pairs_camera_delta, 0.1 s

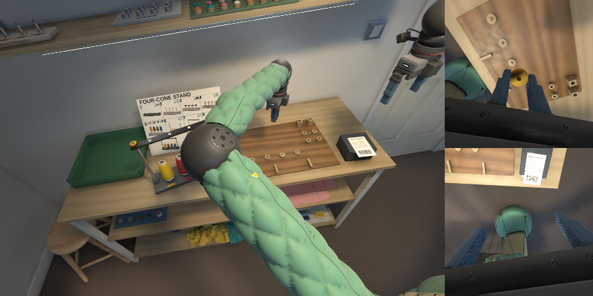R 542 -167 647, 10 66 75, 91 -36 19, 110. L 226 -135 918, 11 66 74, 46 -70 55, 26. Base. Camera 855, -11 -66 -75

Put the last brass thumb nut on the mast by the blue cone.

R: position x=+0 y=+0 z=+0 | L: position x=-48 y=-19 z=-17 rotation rx=-0.6 ry=-6.4 rz=-7.0 grip=-26
